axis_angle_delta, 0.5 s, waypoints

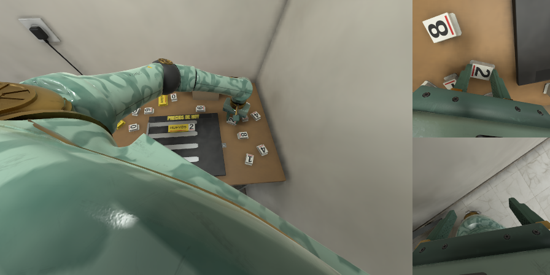R 55 -313 562, -3 -39 -92, -96 -23 13, 110. L 517 132 820, 0 0 -100, -14 99 0, 39. Base. Head 32 63. Camera 100 33 1414, 39 24 -89, 53 -85 0

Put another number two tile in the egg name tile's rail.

right position: 0.0 0.0 0.0; rotation: -0.95 0.11 -0.29 0.6
left position: -0.6 0.6 2.8; rotation: 0.53 0.03 -0.85 0.7; gripper: 2.9
base: 0.0 0.0 -0.1
